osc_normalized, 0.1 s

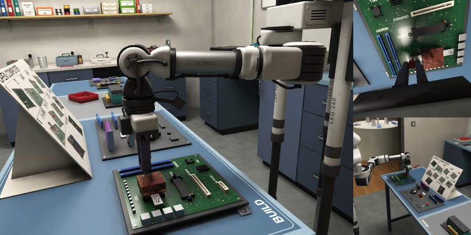R 760 299 62, 0 0 -100, -11 99 0, 17. Base. Camera 805 848 335, -21 -93 -30, -97 23 -5

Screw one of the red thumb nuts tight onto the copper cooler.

[0.000, 0.000, 0.000, 0.000, 0.000, 0.000, 0.41, 0.000, 0.000, 0.000]
